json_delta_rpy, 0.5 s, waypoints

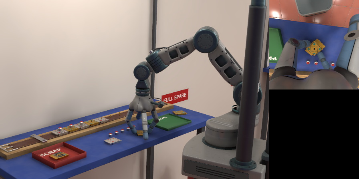R 431 -51 18, -1 0 -100, 83 56 -1, 41, tips 0 -29 158, 124 0 138, 0 30 158, -125 0 138. Base. Camera -378 1567 703, 45 -85 -27, -88 -47 2

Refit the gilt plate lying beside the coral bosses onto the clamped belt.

{"arm": {"position": {"x": 0.3, "y": 0.1, "z": -2.7}, "grip": 0.06, "thumb": {"thumb_x": 0.0, "thumb_y": 23.6, "thumb_z": -12.4}, "index": {"index_x": -9.5, "index_y": 0.0, "index_z": 7.5}, "middle": {"middle_x": 0.0, "middle_y": -34.6, "middle_z": -19.2}, "ring": {"ring_x": 10.0, "ring_y": 0.0, "ring_z": 8.3}}}
